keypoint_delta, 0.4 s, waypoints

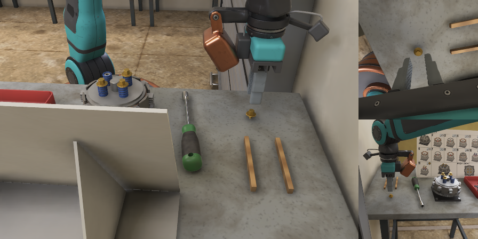R 145 331 516, 0 100 0, -3 0 -100, 24. Camera 391, 0 61 79, 100 0 0

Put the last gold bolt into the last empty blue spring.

R500534499501499501501499501
